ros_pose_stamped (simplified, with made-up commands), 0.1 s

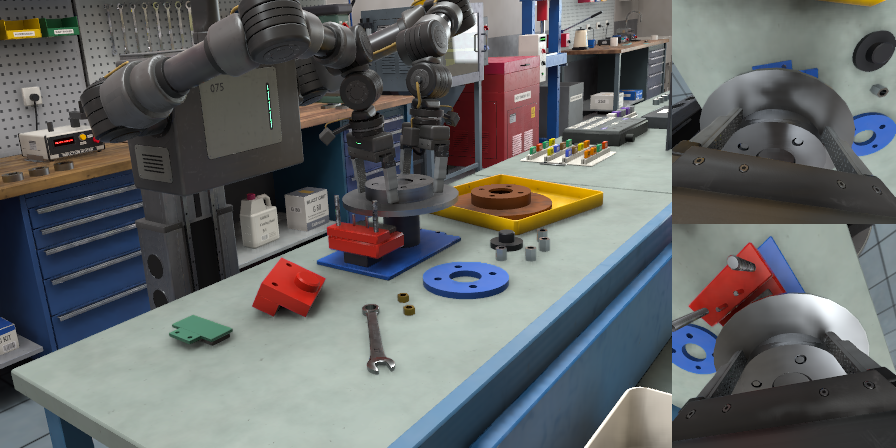R 407 96 130, 4 9 -100, -92 39 -1, 110. L 448 196 131, -5 -14 -99, 93 -37 1, 110. Base. Camera 1210 -950 459, -63 72 -29, 76 64 -7
right_pose: {position: {x: 0.4068, y: 0.0962, z: 0.1303}, orientation: {x: -0.553, y: 0.832, z: 0.024, w: 0.043}}
right_gripper: {position: 0.1100}
left_pose: {position: {x: 0.4476, y: 0.1959, z: 0.1313}, orientation: {x: 0.826, y: 0.559, z: -0.058, w: 0.044}}
left_gripper: {position: 0.1100}
base: {forward: 0.0000, left: 0.0000, turn_left: 0.000}

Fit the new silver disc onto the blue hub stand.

right_pose: {position: {x: 0.4077, y: 0.1068, z: 0.1371}, orientation: {x: -0.552, y: 0.830, z: 0.040, w: 0.064}}
right_gripper: {position: 0.1096}
left_pose: {position: {x: 0.4404, y: 0.1841, z: 0.1360}, orientation: {x: 0.829, y: 0.551, z: -0.080, w: 0.058}}
left_gripper: {position: 0.1096}
base: {forward: 0.0000, left: 0.0000, turn_left: 0.001}
